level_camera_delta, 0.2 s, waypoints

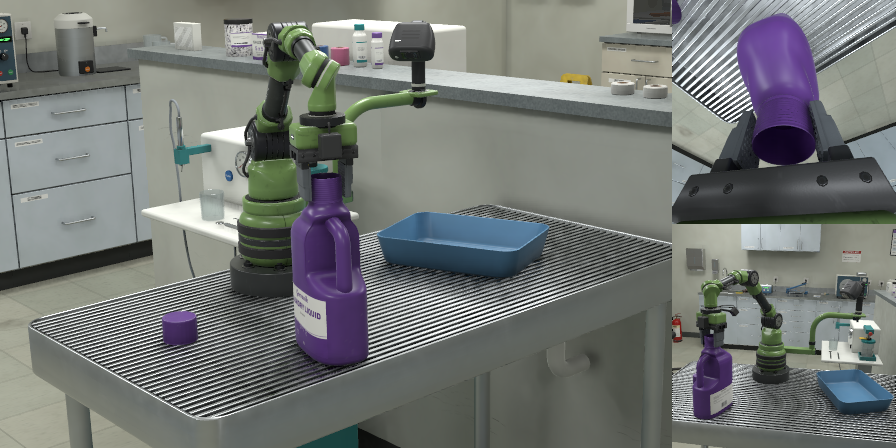R -28 386 1683, 0 100 0, 96 0 27, 52. Camera 649, -1 25 97, 100 3 0

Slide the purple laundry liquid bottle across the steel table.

R500501501500500500540
